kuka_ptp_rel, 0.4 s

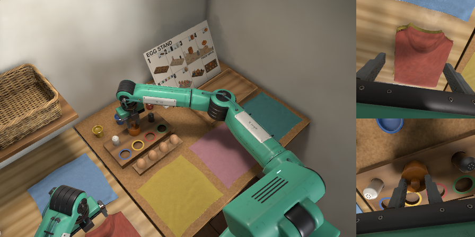R joints 90 15 -87 56 -92 92 -129, 760 -109 90, 0 0 -100, -17 -98 0, 34. L joints 95 60 -80 121 100 -101 61, 477 281 169, -1 0 -100, 0 -100 0, 110. Torso joints 524. Base. Camera 90 266 1070, 44 -43 -79, -69 -72 1

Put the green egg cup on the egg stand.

R: PTP_REL {A1 2.50, A2 0.37, A3 0.29, A4 -0.68, A5 -0.79, A6 0.13, A7 -1.10}
R: GRIP(45.8)
